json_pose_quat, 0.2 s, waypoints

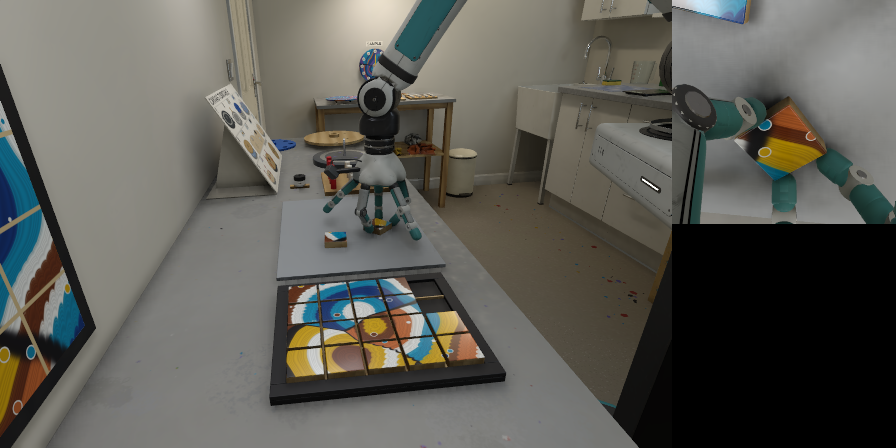R 555 -38 26, 0 0 -100, -45 -89 0, 48, tips 0 -32 147, 113 -37 129, 18 26 147, -18 25 147, -110 -36 131. Camera 451 714 364, 23 -88 -41, -97 -24 -4
{"arm": {"position": [0.555, -0.038, 0.026], "rotation": [0.002, -0.973, 0.232, 0.002], "gripper": 0.048, "thumb": [0.000, -0.032, 0.147], "index": [0.113, -0.037, 0.129], "middle": [0.018, 0.026, 0.147], "ring": [-0.018, 0.025, 0.147], "little": [-0.110, -0.036, 0.131]}}

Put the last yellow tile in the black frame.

{"arm": {"position": [0.555, -0.037, 0.027], "gripper": 0.044, "thumb": [0.000, -0.029, 0.146], "index": [0.108, -0.035, 0.133], "middle": [0.017, 0.024, 0.147], "ring": [-0.018, 0.025, 0.146]}}
